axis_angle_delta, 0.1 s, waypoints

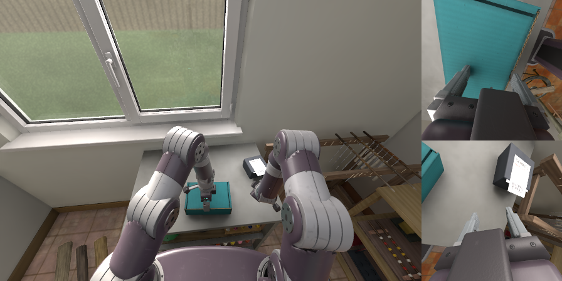R 442 -245 114, 57 -14 -81, 57 -64 51, 62. L 396 20 86, 1 0 -100, -100 -4 -1, 94. Base. Camera 23 -1 854, 72 0 -69, 0 -100 0

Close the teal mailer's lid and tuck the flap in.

right position: 4.8 -4.2 -0.1; rotation: -0.41 -0.44 0.80 32.3
left position: -0.1 0.0 -0.3; rotation: 0.13 0.97 0.19 0.7; gripper: 9.4
base: 0.0 0.0 0.0
